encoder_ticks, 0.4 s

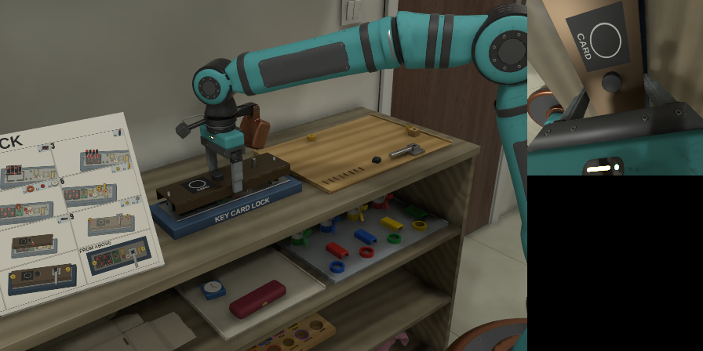R joints -19 14 90 0 76 127, 758 239 64, 0 0 -100, 95 -31 0, 90. Base. Camera 32 1051 592, 54 -72 -43, -81 -59 -4
1832,2212,3073,2047,2908,3491,90,0,0,2048

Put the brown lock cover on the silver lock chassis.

1832,2213,3078,2047,2901,3491,78,0,0,2048
